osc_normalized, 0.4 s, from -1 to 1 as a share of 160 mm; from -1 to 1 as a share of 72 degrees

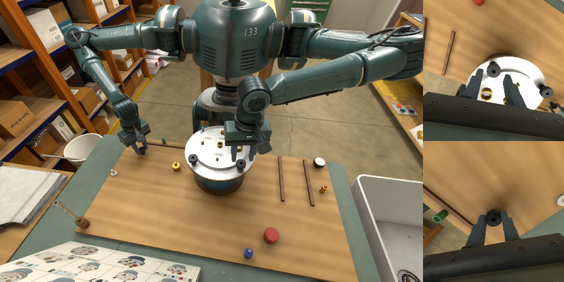R 293 -334 44, 1 0 -100, 86 -51 0, 29. L 414 78 226, 1 0 -100, 20 -98 0, 39. Base. Camera 774 51 676, -67 -12 -74, -16 99 -1

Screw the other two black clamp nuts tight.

[0.000, 0.000, 0.000, 0.000, 0.000, 0.000, 0.56, -0.007, -0.005, -0.154, 0.003, 0.005, 0.103, 0.29, 0.000, 0.000, 0.000]
